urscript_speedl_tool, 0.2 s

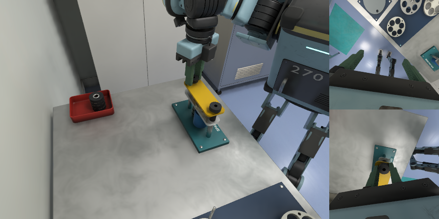R 85 360 488, 0 100 0, 70 0 71, 28. L 366 274 159, 0 100 0, -78 0 63, 110. Base. Camera 491, 0 71 71, 100 -1 0

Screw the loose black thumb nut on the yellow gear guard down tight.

speedl(in_tool([0.000, 0.000, 0.000, 0.00, 0.00, 0.00]), a=5) # right
rq_move(152) # right
speedl(in_tool([0.000, 0.000, 0.000, 0.00, 0.00, 0.00]), a=5) # left
rq_move(0) # left
set_base([0.000, 0.000, 0.00])
